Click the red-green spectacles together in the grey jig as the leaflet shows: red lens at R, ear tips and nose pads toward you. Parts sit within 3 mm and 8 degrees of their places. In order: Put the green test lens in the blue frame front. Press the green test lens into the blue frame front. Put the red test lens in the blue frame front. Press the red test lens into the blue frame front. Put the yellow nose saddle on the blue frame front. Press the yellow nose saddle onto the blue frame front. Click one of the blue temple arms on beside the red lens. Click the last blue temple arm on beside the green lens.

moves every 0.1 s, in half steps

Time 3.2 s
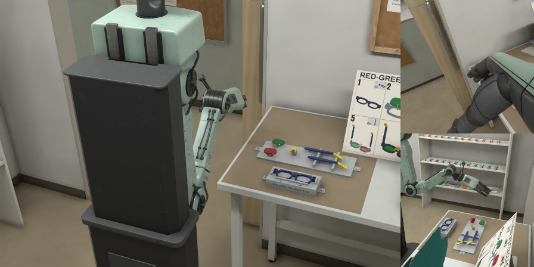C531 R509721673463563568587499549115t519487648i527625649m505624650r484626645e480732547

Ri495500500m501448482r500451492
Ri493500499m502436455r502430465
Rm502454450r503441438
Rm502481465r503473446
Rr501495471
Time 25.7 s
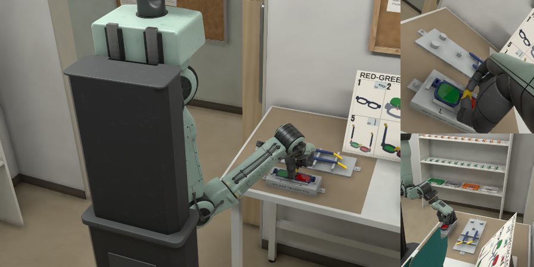C531 R570755609504600506548493587005t523538628i524571630m508554576r487552567e486732541

hold
R500500500
R500502500502498499500
R500504500
R500504500
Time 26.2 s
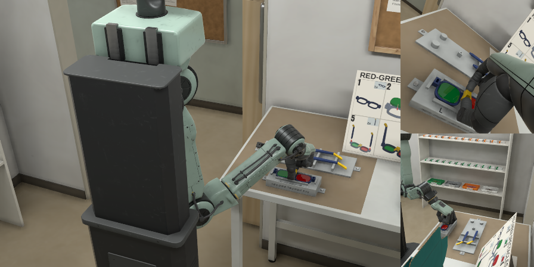C531 R570755609504600507547492588005t523538628i524571630m508554576r487552567e486732541

R500504500
R500506500
R500508500
hold
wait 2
Rt500504499i500496498m500500501r500499501
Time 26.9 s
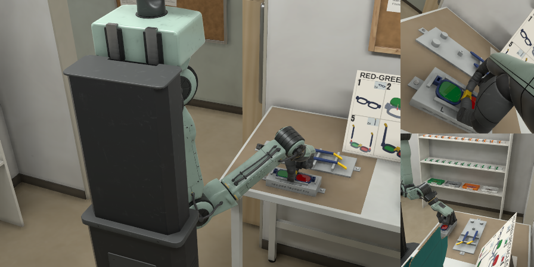C531 R570757609504600507547492588005t523538628i524571630m508554576r487552567e486732540

Rt500501500i500500499m500499506r500498505
Rt499497501i499506500m500498509r500497508
Rt500495501i499507500m500500507r500499506
Ri499507500m500501508r500499507
Ri500503500m500500506r500499506
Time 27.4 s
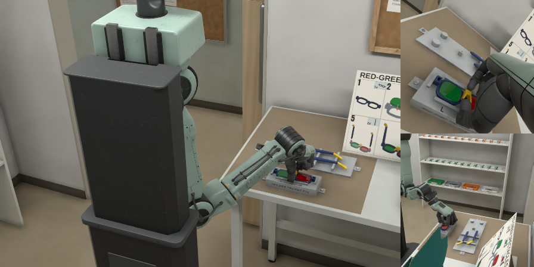C531 R570757609504600507547492588013t522534629i523579630m508553586r487549575e486732540

hold
hold
R500500500503500500500
hold
R500496500500500500500
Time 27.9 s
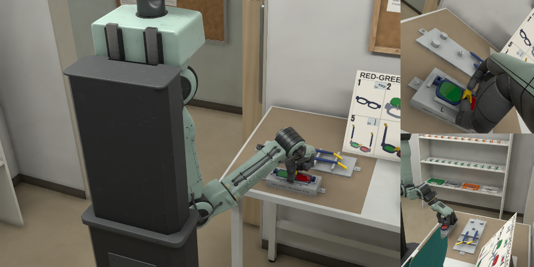C531 R570757609504600508547491588014t523533629i523580630m508552590r487548580e485732540

R500490500
R499486498
R498484497
R496488491
R492494483
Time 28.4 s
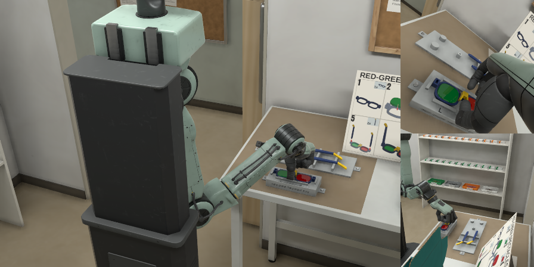C531 R570753608504600508547491588014t523533629i523580630m508552590r487548580e486732540

R492502483
R497508490
R500514497
R501518502
R500520500
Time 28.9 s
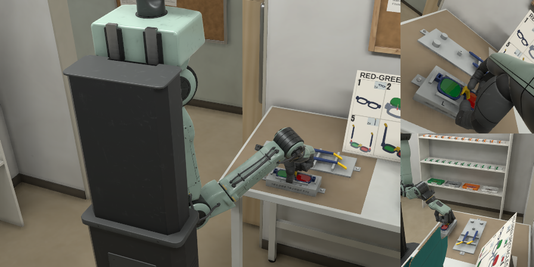C531 R569755606504600508547491588013t523533629i524579628m508552590r487548580e484732539

R499524498i499501503
R499524498
Ri499502505
Ri499502506
Ri499503506
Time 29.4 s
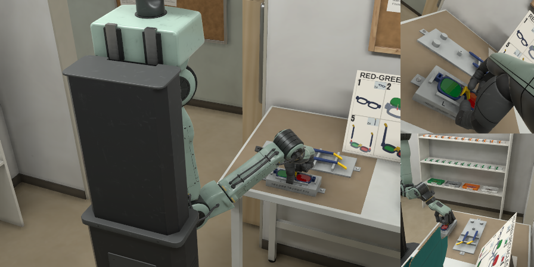C531 R569756606505599509547489588012t523533629i524577627m508552590r487548580e483732539

Ri498504507
hold
Ri498505508
R498514497
R499498498i498506508
R505478506492498503500i498506506
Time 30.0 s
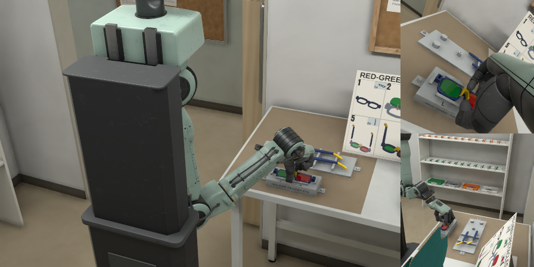C531 R569753606504600508547491588014t523533629i523579634m508552590r487548580e484732539

R512458519491494504500i498506504
R514450525489490506500t500501500i500500498
R510462523489490506500i501497495
R507478515492494503500i501496495
hold
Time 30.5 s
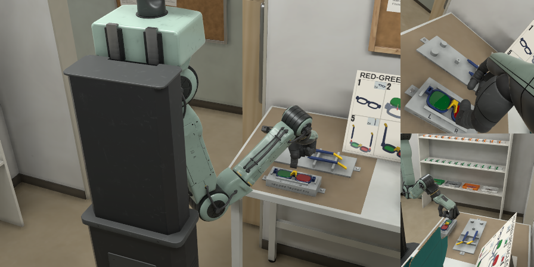C531 R571744610500600500541500591013t523534629i523580631m508552590r487548580e497730546

R500498500
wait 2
Rt500499501i500501502
Rt500492510i498510512
Rt500477519i496527519
Rt499466518i497536515
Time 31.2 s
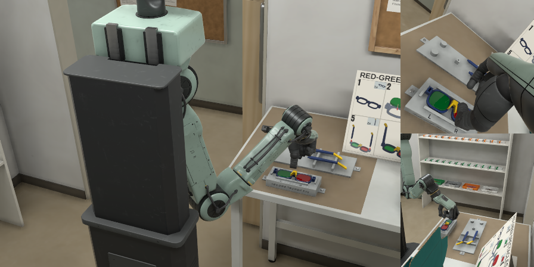C531 R571744610500600500541500591029t523524640i520593644m508552590r487548580e497730546

Rt500464508i499531505
Rt497476500i501515499
Ri501506498
Rt498496499i500503499
hold
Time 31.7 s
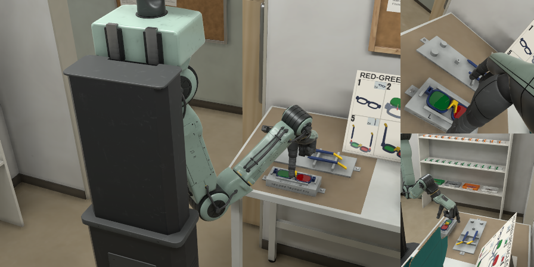C531 R571744610500600500541500591081t520488648i520624649m508552590r487548580e497730546

R502500503t500502500i500493501
R511502512501500504500t500506501i500489502
R520504520504500509500t500509501i500489501
R524504525506500511500t500511501i500491500
R525504526504500509500i500491500
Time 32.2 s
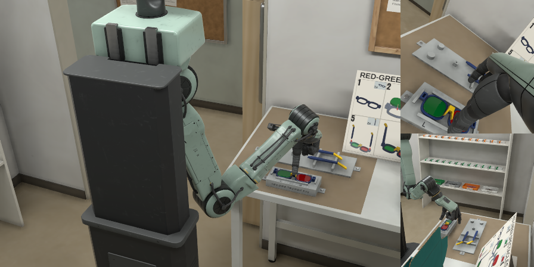C531 R575745614494600503541500591066t520496650i520611650m508552590r487548580e502728549

R525504526504500509500t500506499i500490500
R523502527506500511500t500504499i500490500
R525502526506500511500t500507500i500489500
R525504526504500509500t500509500i500489500
R525504526504500509500t500509500i500489500
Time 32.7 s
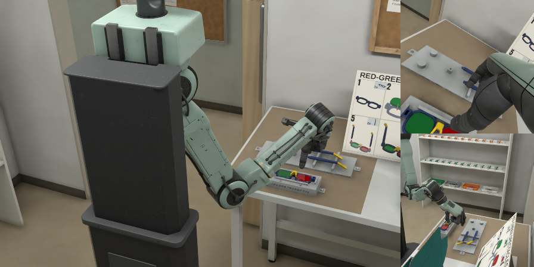C531 R581746622484599507541500591046t520508649i520595650m508552590r487548580e512725553

R523504527504500509500t499509500i500489500
R524504525504500509500t499509500i500489500
R524502525507500510500t500510500i500495500
R525502526507500510500t500510500i500495500
R525504526504500509500t500511500
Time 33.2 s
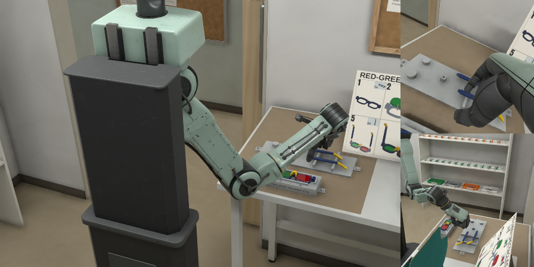C531 R587747630474596511540500591026t519522649i520582650m508552590r487548580e521720558

R525504526504500509500t500511500
R525504526504502509500t501504499i501495499m500500499r500500499
R525504526504502509500t500502500i500499500m500501500r499500500
R522504526506500508500t500501500r499500500
R524504525506500508500t500502500r500500501
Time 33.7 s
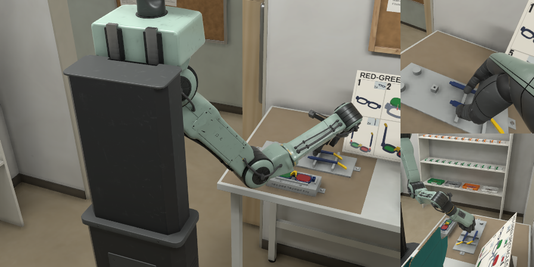C531 R593748637466593514541501591015t520531649i521578650m508553589r486548580e530713562

R525504526504500509500i500501500r501500500
R525504526504500509500
R525504526506502508500
R523510523506502508500
R517518519503500508500
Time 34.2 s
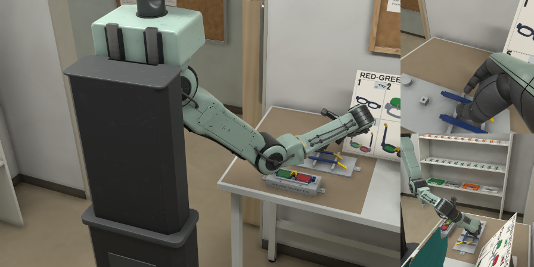C531 R600750645457588519540500591015t520532649i521579650m508553590r487548580e540704567

R513524513502500506500m500499500
R508524507
R502516503
hold
hold
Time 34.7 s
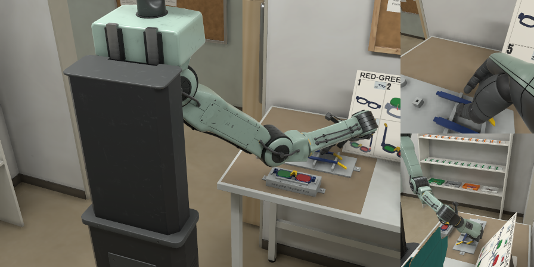C531 R602754647454587520540500592014t520532649i521579650m508552590r487548580e543700568

hold
R500510500t500503500i500497500
R502520499502502499500t499505500i500495500
R502518499t499505500i500495500
R500512500500500500500t500505500i501494500
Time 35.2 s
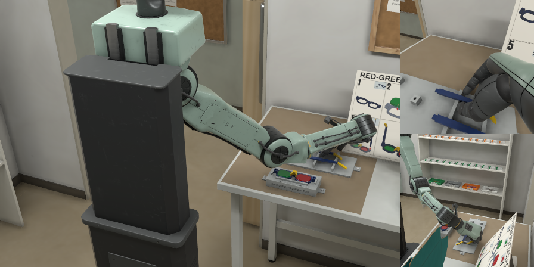C531 R602758647455587521541500591008t519537649i521575650m508552590r487548580e543701568

Rt500505500i501494500
Rt500505500i501494500
Rt500505500i501494500
Rt500505500i500494500
Rt500502499i500497499
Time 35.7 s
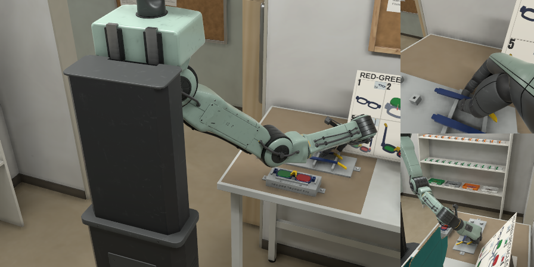C531 R602758647455587521541500591000t519542649i522568651m508552590r487548580e543701568

Rt501505498i501494497m500500497r500500497
R499498498t501504498i501496498m500499496r500500496
R499478498
R499456498499500498500i500497499m500500497r500501497
R494448492496500491500m500501497
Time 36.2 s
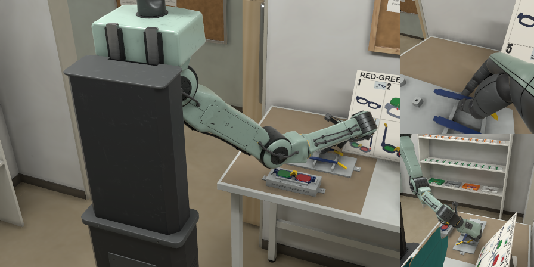C531 R602753646455587520541500591000t520542648i522568650m508551586r487549576e542702568

R488448484493500485500
R485452481493500480500t500505499i501495499m500501497r500501498
R483462475489500476500i501494498m500500497r500501497
R481472472487500473500t500507498i501493497m500500496r499500497
R479478469486500468500t501507498m500500496r499501497
